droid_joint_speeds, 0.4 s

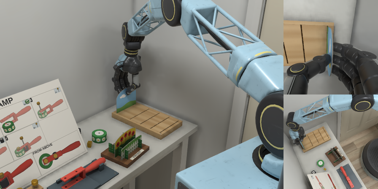R joints 11 69 -4 52 9 54 -31, 971 -186 117, 11 3 -99, 96 23 12, 0, tips 0 -10 175, 30 9 177, 0 9 178, -30 10 178. Torso joints 610. Camera -268 657 812, 72 -54 -43, -59 -81 3

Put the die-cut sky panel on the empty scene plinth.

[0.00, -0.09, 0.00, 0.01, -0.01, 0.08, 0.01, 1.00, 0.000, 0.000, 0.000, 0.000, 0.000, 0.000, 0.000, 0.000, 0.000, 0.000, 0.000, 0.000, 0.000]
